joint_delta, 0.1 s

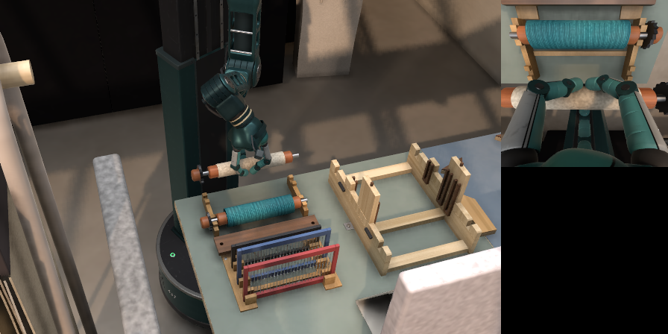R joints 56 -5 126 46 -111 109, 292 -169 127, 6 -3 -100, -81 -58 -4, 25, tips 0 -12 148, 9 5 149, -34 20 153. Torso joints 778. Base. Camera 1128 -937 1238, -53 49 -70, 67 75 2

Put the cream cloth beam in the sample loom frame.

R449484519484529535485t500504498i489494493m523488492 B500500500
